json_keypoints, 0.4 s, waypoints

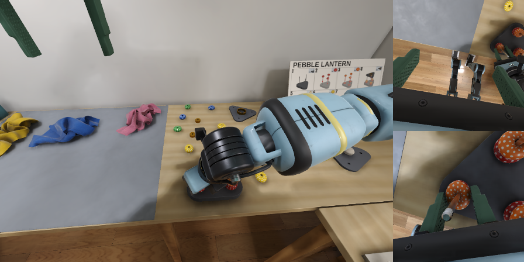R 457 -29 59, 33 18 -93, 50 -86 1, 36. L 515 185 388, 0 0 -100, 0 -100 0, 110. Base. Head -4 41. Camera 227 -5 444, 76 -5 -65, -6 -100 0
{"right": {"points": [418.3, -50.7, 170.1, 443.3, -4.5, 58.6, 471.7, -53.2, 59.0]}, "left": {"points": [514.7, 185.3, 507.9, 515.0, 120.1, 388.0, 514.9, 250.1, 387.8]}, "base": [0.0, 0.0, 0.000], "head": [-0.064, 0.707]}

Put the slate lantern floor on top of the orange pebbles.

{"right": {"points": [418.9, -50.8, 173.1, 441.3, -0.3, 61.5, 474.9, -57.8, 62.1]}, "left": {"points": [515.0, 185.5, 507.6, 515.2, 120.3, 387.7, 515.1, 250.3, 387.5]}, "base": [-0.3, 0.1, 0.000]}
